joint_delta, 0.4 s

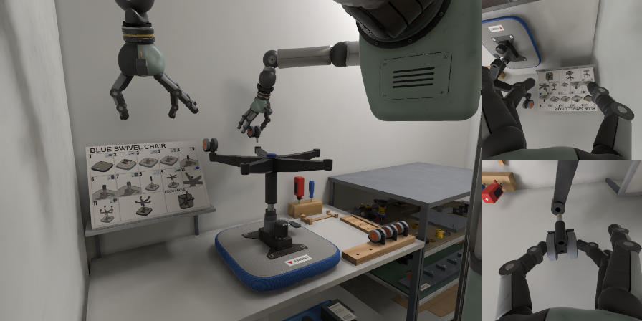R joints 104 41 -104 76 -75 -9 58, 712 -352 511, 37 -16 -91, 41 91 1, 42, tips 0 -31 144, 23 78 145, 0 29 146, -23 77 145. L joints 137 66 -125 112 -69 17 11, 537 324 580, 28 -23 -93, 60 80 -2, 86, tips 0 52 145, 23 -103 129, 0 -51 147, -23 -103 129. Torso joints 846. Base. Camera -4 666 568, 61 -77 -17, -78 -62 -2

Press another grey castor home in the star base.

R496503500506505492502485t500529490i500500500m500460482r500501500 L500499500499500500500499t500500500i500500500m500500500r500500500 B500500500
